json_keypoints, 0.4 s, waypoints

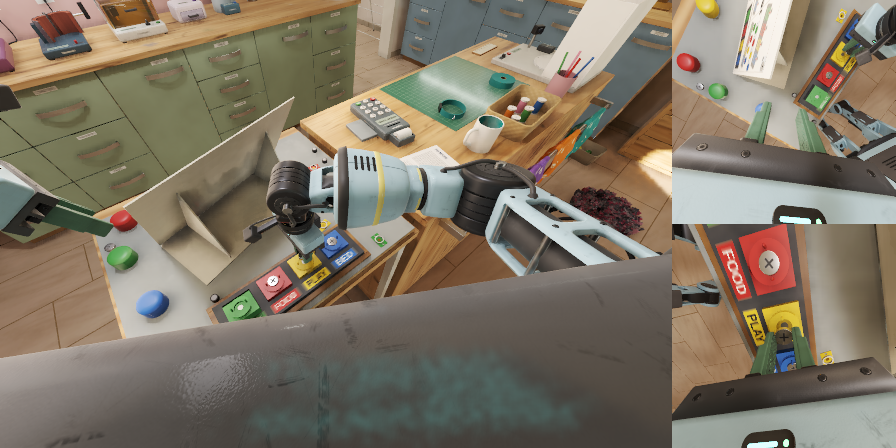R 401 18 89, 0 1 -100, 86 51 0, 23. L 366 291 316, 25 -21 -95, -64 -77 0, 36. Base. Head -9 54. Camera 105 -11 598, 58 -9 -81, -16 -99 0
{"right": {"points": [400.5, 17.2, 208.9, 382.2, 7.0, 88.8, 419.0, 28.6, 89.0]}, "left": {"points": [335.8, 316.3, 429.8, 348.1, 270.1, 316.3, 383.7, 312.9, 316.4]}, "base": [0.0, 0.0, 0.000], "head": [-0.157, 0.944]}

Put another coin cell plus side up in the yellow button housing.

{"right": {"points": [400.4, 17.9, 206.2, 385.7, 10.0, 86.1, 415.7, 27.6, 86.3]}, "left": {"points": [387.3, 378.0, 373.6, 388.8, 338.9, 256.5, 426.4, 383.8, 256.6]}, "base": [0.2, -0.1, 0.000]}
